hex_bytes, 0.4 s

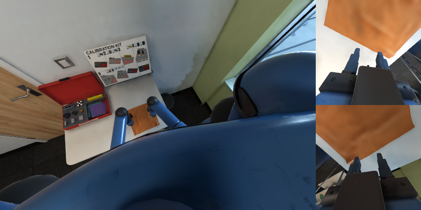R -35 870 310, 0 100 0, 2 0 100, 45. L -229 871 231, 0 100 -1, 70 0 -71, 45. Base. Head -22 66. Camera 942, 0 91 41, 100 0 0

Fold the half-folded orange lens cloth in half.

8428AF8237EA7FB53286884275381E7F9803ACF867800800800800800
